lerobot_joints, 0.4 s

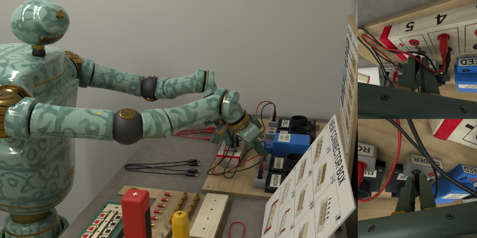R joints 92 -1 -69 39 79 -72 34, 760 -9 65, 52 23 -82, -42 91 -1, 9. L joints 79 21 -57 80 87 -88 30, 667 58 73, 41 -40 -82, 70 72 0, 9. Torso joints 239. Base. Camera 654 -1240 625, -11 93 -34, 99 10 -3
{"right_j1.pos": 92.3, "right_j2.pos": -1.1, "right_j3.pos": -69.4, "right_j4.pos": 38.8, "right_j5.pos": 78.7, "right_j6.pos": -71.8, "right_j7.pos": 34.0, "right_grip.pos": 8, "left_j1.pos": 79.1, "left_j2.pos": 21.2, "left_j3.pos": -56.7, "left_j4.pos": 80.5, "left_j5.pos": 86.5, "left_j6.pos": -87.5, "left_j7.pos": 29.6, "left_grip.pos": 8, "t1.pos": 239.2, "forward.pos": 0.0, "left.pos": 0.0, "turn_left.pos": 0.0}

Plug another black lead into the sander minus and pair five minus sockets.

{"right_j1.pos": 92.2, "right_j2.pos": -1.2, "right_j3.pos": -69.3, "right_j4.pos": 38.4, "right_j5.pos": 78.9, "right_j6.pos": -71.7, "right_j7.pos": 33.6, "right_grip.pos": 0, "left_j1.pos": 79.6, "left_j2.pos": 20.4, "left_j3.pos": -56.5, "left_j4.pos": 78.5, "left_j5.pos": 86.8, "left_j6.pos": -87.4, "left_j7.pos": 28.5, "left_grip.pos": 0, "t1.pos": 239.0, "forward.pos": -0.1, "left.pos": 0.1, "turn_left.pos": 0.0}
